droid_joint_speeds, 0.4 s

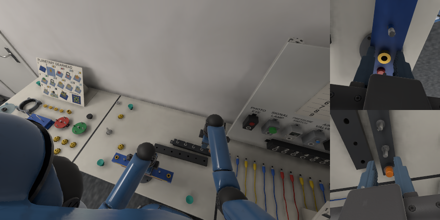R joints -18 21 77 0 -98 -72, 540 -70 107, 0 0 -100, 100 0 0, 30. L joints -11 -20 123 0 -103 -79, 304 170 112, 0 0 -100, -100 0 0, 33. Torso joints 838. Base. Camera 101 24 908, 59 20 -78, 32 -95 0

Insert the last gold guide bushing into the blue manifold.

[0.00, 0.03, -0.34, 0.00, 0.31, 0.00, 0.69, -0.06, 0.30, 0.00, 0.00, -0.30, 0.06, 0.68, 0.000, 0.000, 0.000, 0.000]
